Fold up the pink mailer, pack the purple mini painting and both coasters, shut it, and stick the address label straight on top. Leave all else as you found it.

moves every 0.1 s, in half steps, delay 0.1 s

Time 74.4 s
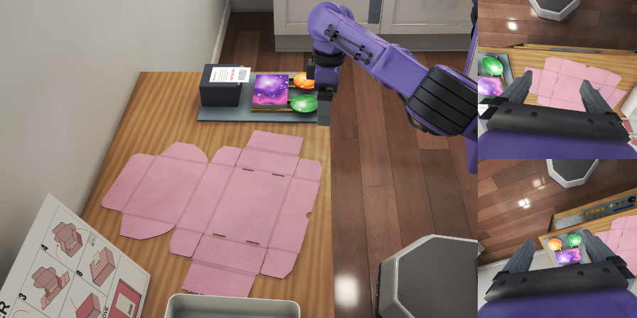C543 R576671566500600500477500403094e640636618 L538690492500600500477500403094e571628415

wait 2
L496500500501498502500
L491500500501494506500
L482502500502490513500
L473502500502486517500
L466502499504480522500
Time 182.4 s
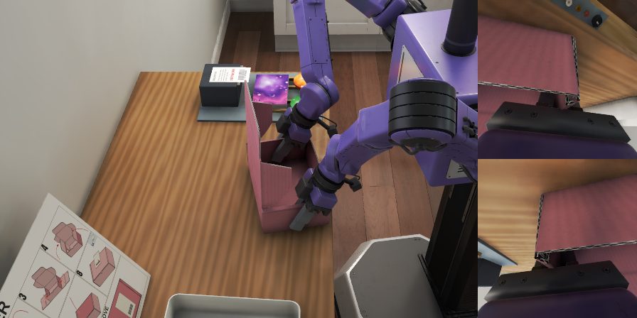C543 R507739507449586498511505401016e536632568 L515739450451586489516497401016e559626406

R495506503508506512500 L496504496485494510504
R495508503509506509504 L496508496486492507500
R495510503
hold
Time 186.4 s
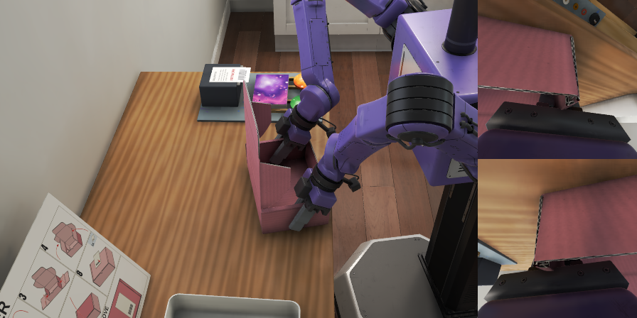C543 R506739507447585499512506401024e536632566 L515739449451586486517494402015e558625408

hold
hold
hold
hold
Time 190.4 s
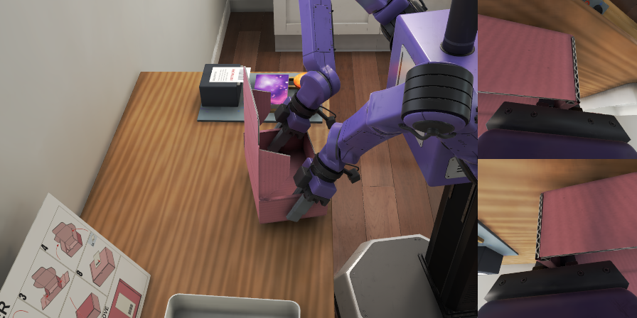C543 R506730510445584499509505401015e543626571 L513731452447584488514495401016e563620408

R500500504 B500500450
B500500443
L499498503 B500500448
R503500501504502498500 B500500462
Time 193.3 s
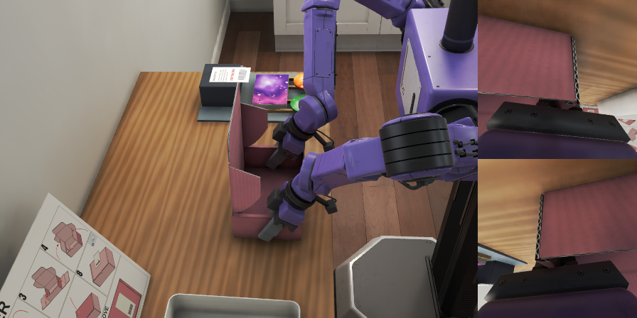C543 R504738502448584511488505401016e546634555 L498739443447585500492495400016e555631393

R498500501 L496500500
hold
hold
R499500503501502502500
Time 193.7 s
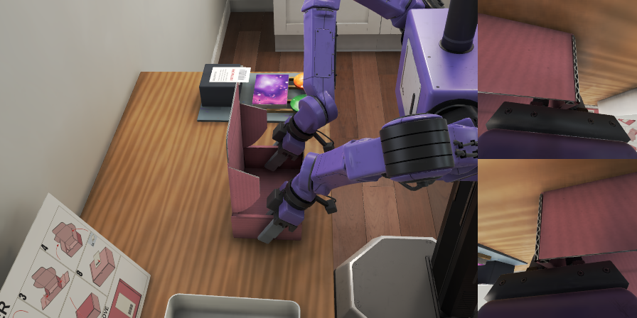C543 R504738501447584511487505401029e546634554 L498738443446584500493495400028e555631393

hold
hold
hold
hold
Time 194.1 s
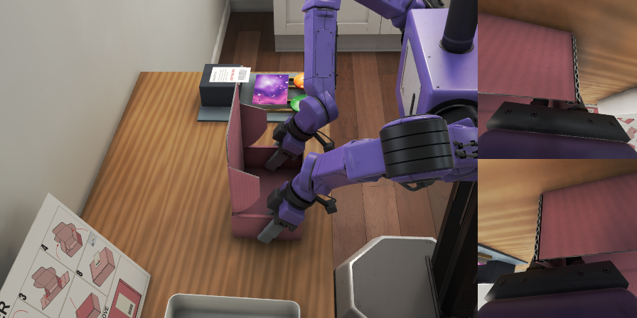C543 R504738502447584512486505401029e546634554 L498738443445584500493495400028e555631393

hold
R511472499496498491540 L514472497501502488513
R525440496493496481540e516476559 L531442496504504476500e572414545
R536416496487496475540e522470581 L540412496505504470500e600406539
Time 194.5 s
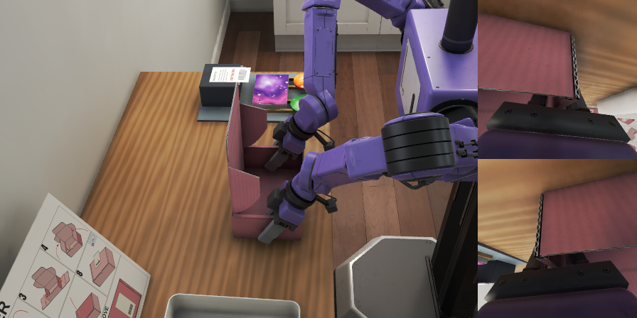C543 R505735501450586510487504401067e547632558 L499735443450587501492496400041e559626394

R540418500489496474527 L543414505507504474500e593442507
R538432504490496476500 L538430514507502479500e565526429
R532446502492496479500 L534450514507504479500e538588387
R530452501492498479500 L530458512505504479500e522610386
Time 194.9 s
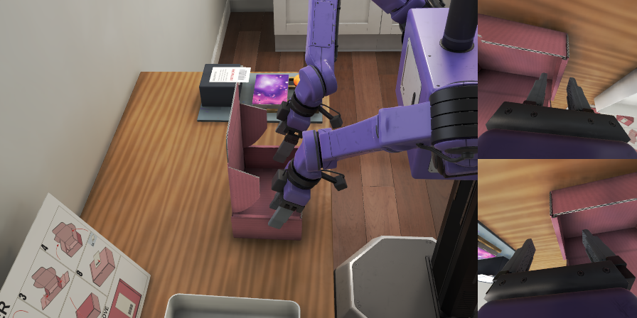C543 R512723502462592503490499401094e551629569 L506723444462592504490501401041e571625388

R534456514493498481500 L531460522504504482500e505592421
R543468559495500480500 L536468567504504487500e465550475
R552482604496500479500 L540480616504502491500e428498531
R557496637500502478500 L539490650505502493500e409454586
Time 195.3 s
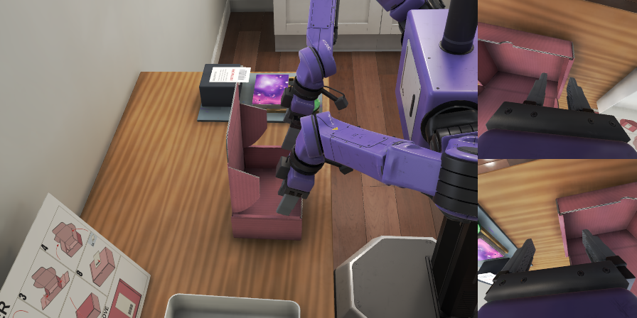C543 R518717508472596500490497401094e555628582 L511717452469595508488504401041e568635381

R559500649500502478500 L540496665506504495500e410432619
R562502650502502477500 L543496671508504494500e419432639
R563502649502500477500 L546496669509504496500e430442647
R560508647502500477500 L548498668509504496500e443454649
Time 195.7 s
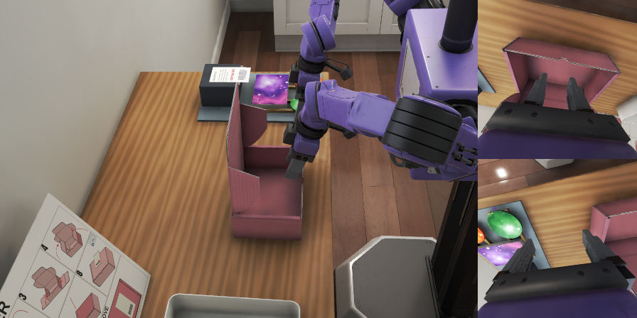C543 R528716533483599500489498401094e568633605 L518716479472596510487507401041e554624402

R551520642502500477500 L546498669509504496500e452468649
R528552631502502477500 L545498670509504496500e461480647
R509576612502502477500 L541496658509504496500e470490633
R497568575 L529498611
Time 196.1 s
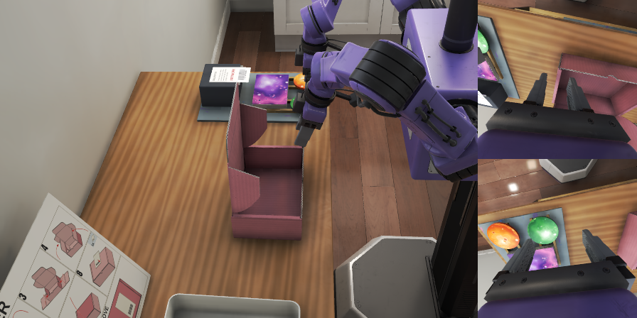C543 R534723554496600499489499401094e582647621 L525716506474596514486511402041e548619427

L516500559505502497500
hold
hold
hold
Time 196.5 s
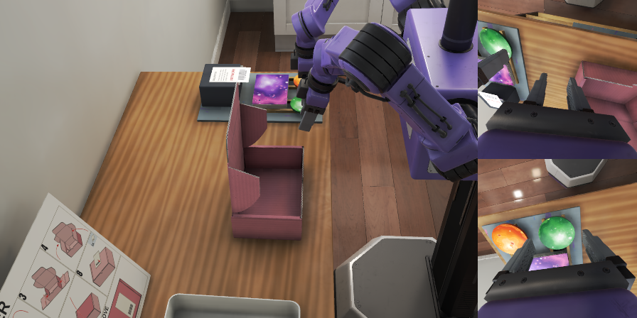C543 R533728559499600500489500401094e583650623 L528716513476596516485513402041e547619433

R501502502
hold
L500498500
hold
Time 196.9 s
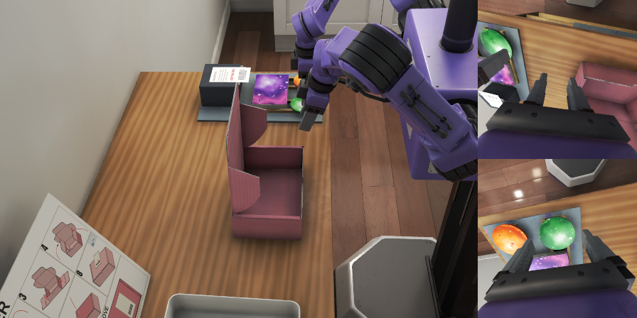C543 R533728559500600500488500401094e583650623 L527716513476596516485513402041e547619433

L499498498
hold
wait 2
R498504501
R495524503
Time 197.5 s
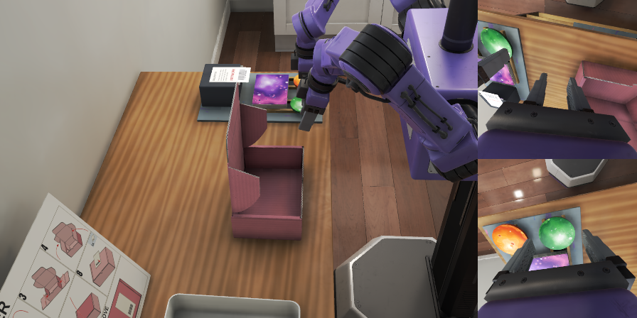C543 R533728559499600500488500401094e583650623 L527715513476596516485513402041e547619433

R489546505499500498500
R491556504
R493552504
R498534501
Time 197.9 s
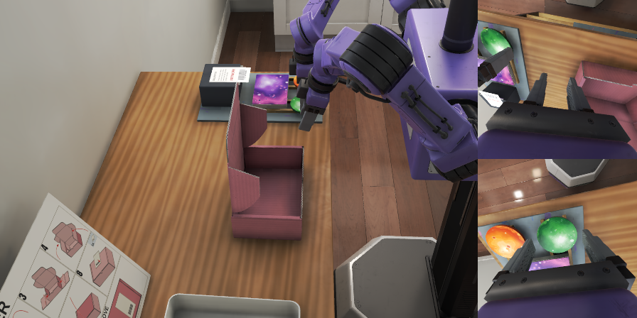C543 R532735560501600500488500401094e579651622 L527715513476596516485513402041e547619433

hold
hold
hold
hold
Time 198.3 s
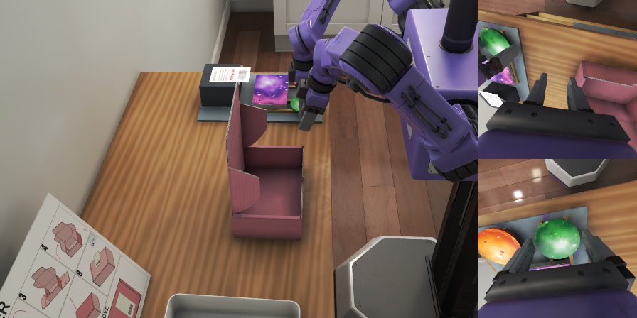C543 R532738560500600500488500401094e579652622 L527715513476596516485513402041e547619433

hold
hold
R502498499
R502496499
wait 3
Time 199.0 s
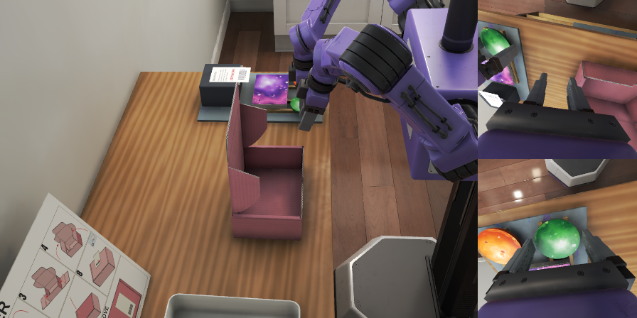C543 R532737560500600500488500401094e579652622 L527715513476596516485513402041e547619433

R500500500500500500460
R500500500500500500460
R500500500500500500460
R500500500500500500490
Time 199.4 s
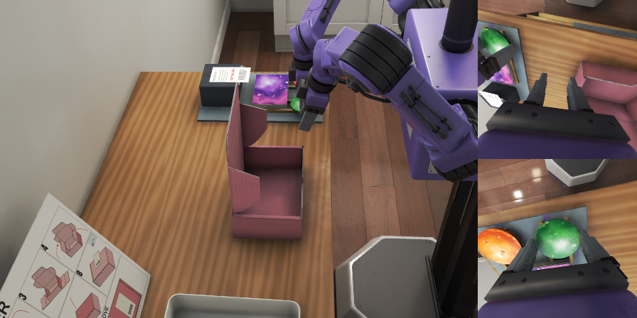C543 R532737560500600500488500401083e579652622 L527715513476596516485513402041e547619433

R500498500500500500490
R502490499500500500490
R496478502
R477460516e513498504
R453448535
R427456563
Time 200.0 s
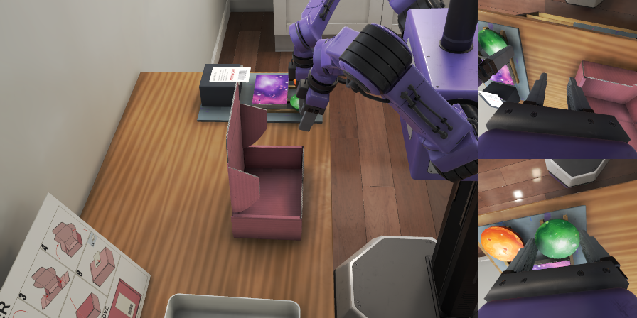C543 R531733561500600500488500401083e581651623 L527715513476596516485513402041e547619433

R412474580
R402500580
R401516570e465510488
R427526546
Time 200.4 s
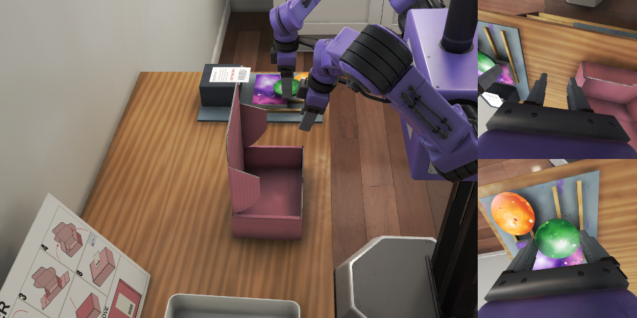C543 R516729573501600499488499401083e579652622 L527715513476596516485513402041e547619433

R460528522
R486520507
L502498499
hold
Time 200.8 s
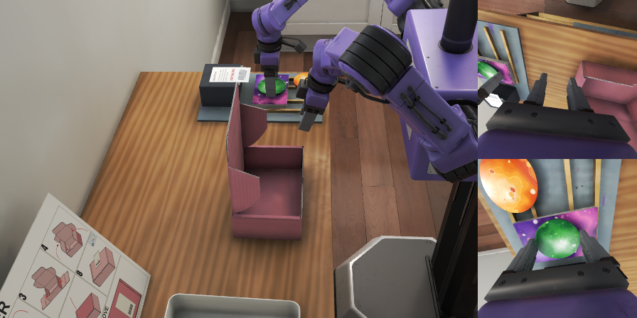C543 R509733578501600500488500401083e576653622 L527715513476596516485513402041e547619433

hold
hold
R502502499500500500511
hold
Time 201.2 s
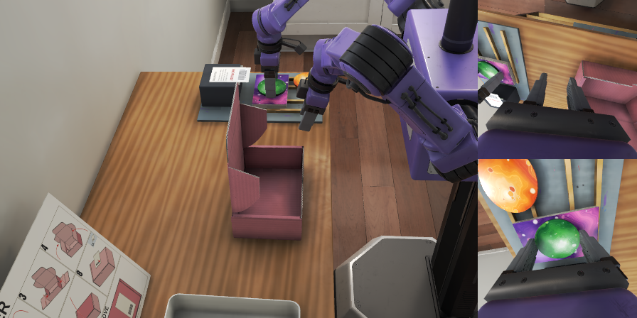C543 R509734578500600500488500401094e576653621 L527715513476596516485513402041e547619432

hold
hold
R510482506
R529450521
R561438537
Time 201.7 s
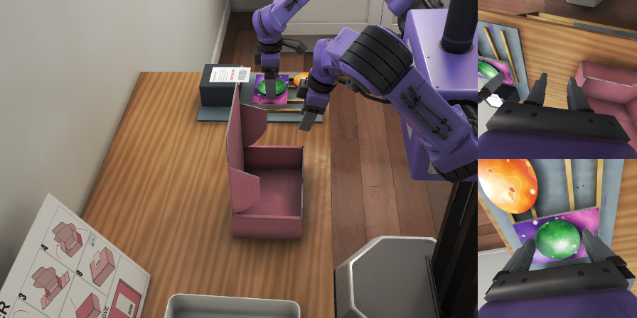C543 R510733578500600500488500401094e579653623 L527715513476596516485513402041e547619432

R597456543
R626484542
R641504537
R620510525
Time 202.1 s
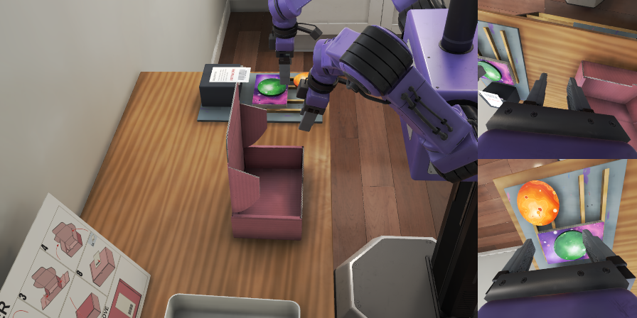C543 R526726585499600500488500401094e600666631 L527715513476596517485513402041e547619432

R575510512e574614505
R533506504e529542499
hold
hold
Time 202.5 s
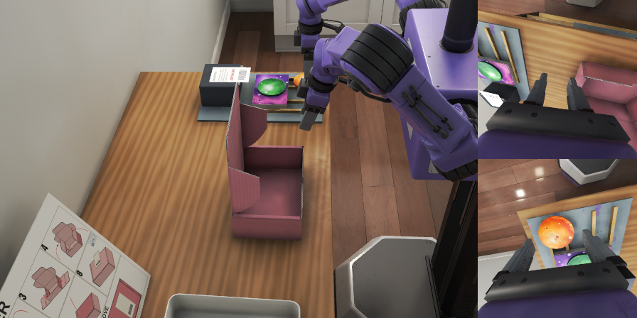C543 R538727587499600500488500401094e609680631 L527715513476596516485513402041e547619433

hold
hold
hold
hold
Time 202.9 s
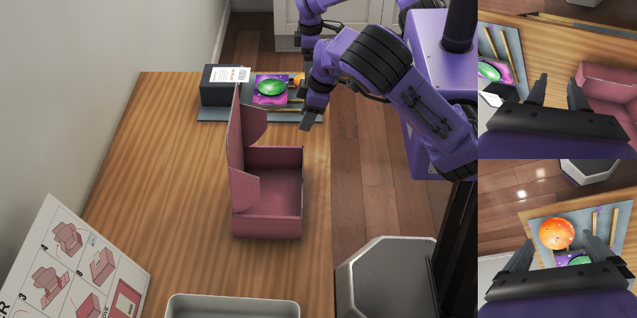C543 R538727587500600500488500401094e609680631 L527715513476596516485513402041e547619433

R495526503500498500500
R489550505
R490564507
R494556505
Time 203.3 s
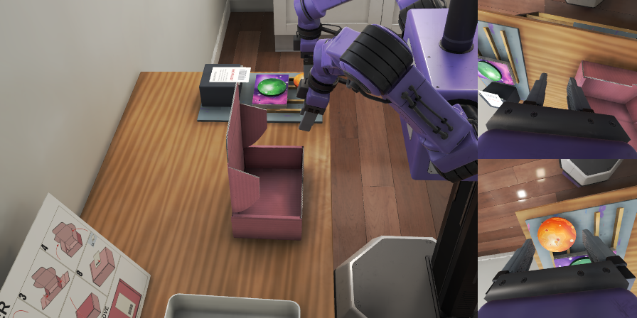C543 R537735588501600500489500401094e609679631 L527715513476596516485513402041e547619433

R498536501
hold
hold
hold
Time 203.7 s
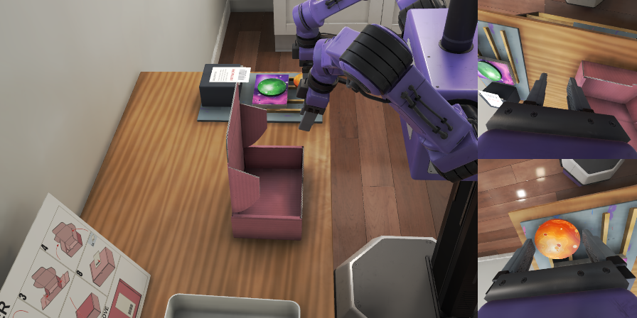C543 R537738588500600500489500401094e608679631 L527715513476596516485513402041e547619433

R500500500
hold
R500500500498500501460
R500500500500500500460
R500500500500500500460
R500500500500500500490
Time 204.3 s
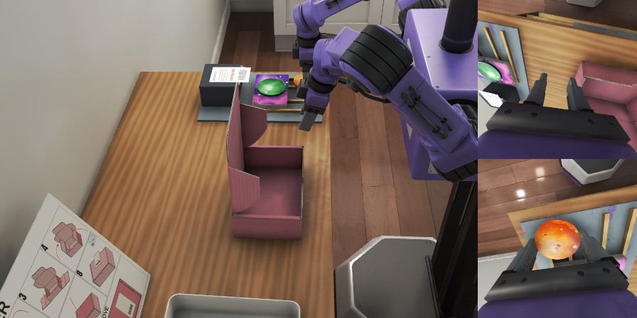C543 R537738588500600500489500401083e609680631 L527715513476596516485513402041e547619433

R500494500500500500490
R500484500500500500490
R493464499
R480440496
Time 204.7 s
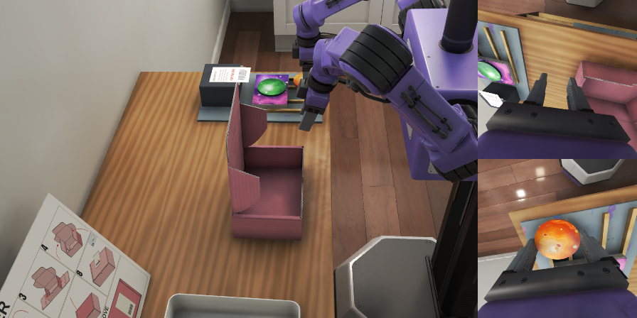C543 R537737588500600500489500401083e609680631 L527715513476596516485513402041e547619433

R458436487
R434452470
R415474455
R404488447
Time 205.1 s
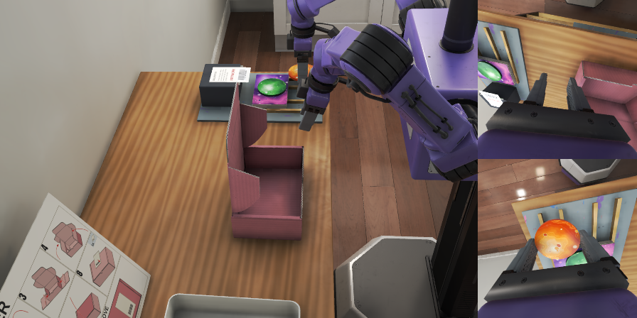C543 R530728586501600500489500401083e597663630 L527715513476596516485513402041e547619433

R401500449
R400514461
R419526476
R449530487
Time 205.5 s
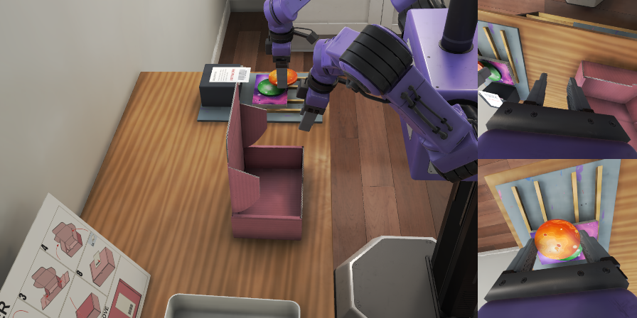C543 R514728578501600500489501401083e579650622 L527715513476596516485513402041e547619433

R478526496
hold
hold
R500502500
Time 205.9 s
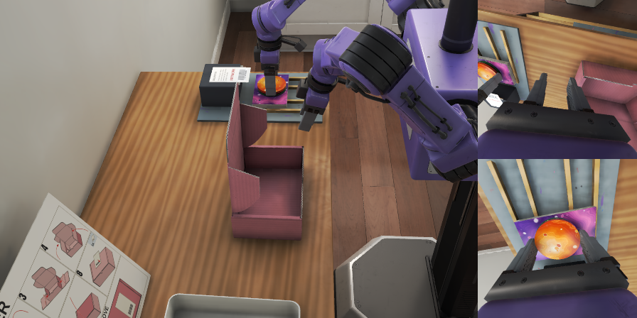C543 R509732578500600500489500401083e576650621 L527715513476596516485513402041e547619433

hold
hold
hold
Le478520487
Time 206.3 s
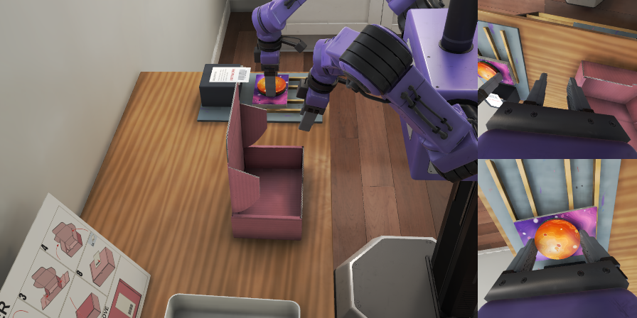C543 R509732578500600500489500401083e576650620 L527715513476596516485513402041e547619433

Re502508504 Le458542474
L500500500e442562464
Le440572465
Le441578467
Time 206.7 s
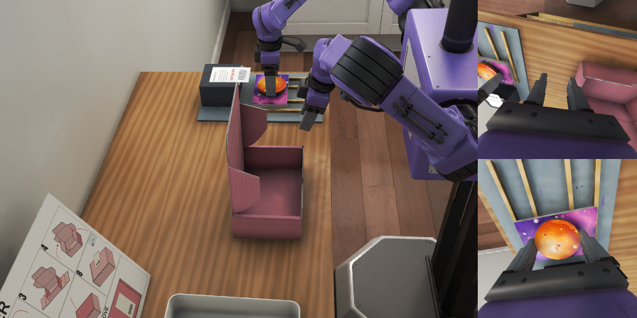C543 R509732577500600500489500401083e576651621 L527715513476596516485513402041e539627428

Le444582472
R500498500500500500511 L488506521498498501460e448576504
R500500500 L467516568494498501500e455558567
R507486505500500504500 L444528613489496501500e468544628
